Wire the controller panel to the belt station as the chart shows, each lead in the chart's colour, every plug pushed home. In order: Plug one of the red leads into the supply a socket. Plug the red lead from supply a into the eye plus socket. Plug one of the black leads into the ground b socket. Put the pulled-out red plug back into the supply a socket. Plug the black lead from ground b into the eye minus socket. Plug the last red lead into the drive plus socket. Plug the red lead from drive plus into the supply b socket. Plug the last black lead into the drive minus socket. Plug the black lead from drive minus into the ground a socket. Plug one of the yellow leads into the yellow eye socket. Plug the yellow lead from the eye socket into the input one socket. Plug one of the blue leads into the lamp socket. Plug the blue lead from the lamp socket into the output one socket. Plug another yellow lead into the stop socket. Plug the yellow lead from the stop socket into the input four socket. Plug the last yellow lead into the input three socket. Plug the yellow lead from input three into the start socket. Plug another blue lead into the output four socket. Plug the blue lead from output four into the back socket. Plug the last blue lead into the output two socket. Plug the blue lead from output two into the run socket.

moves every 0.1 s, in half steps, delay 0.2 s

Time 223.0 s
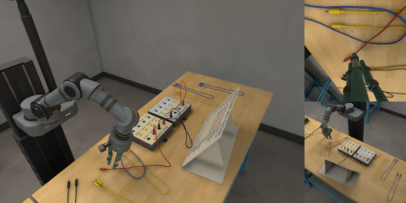C534 R444694414465593504593535490024e421598431

R456520505500500514500
R455520504500498514500
R463522505502498511500
R477524502501500506500
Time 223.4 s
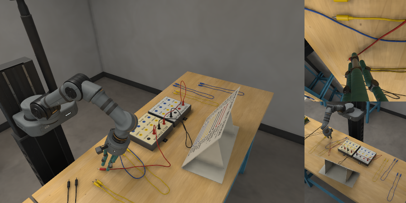C534 R434698415455589504589545491024e422600431

R490520501
R497514501
R500508500
R498506499
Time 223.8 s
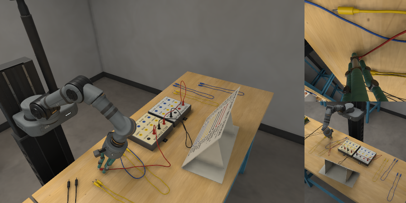C534 R431702415453588504588548491024e423601430

hold
hold
R498506499499500502476
hold
hold
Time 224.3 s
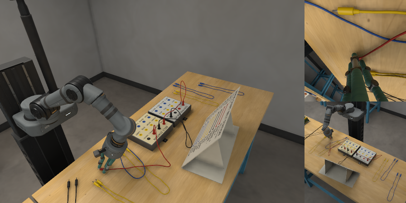C534 R431702415453588504588547491024e423602430

R498504496
hold
R498504496500500500500
R499502497
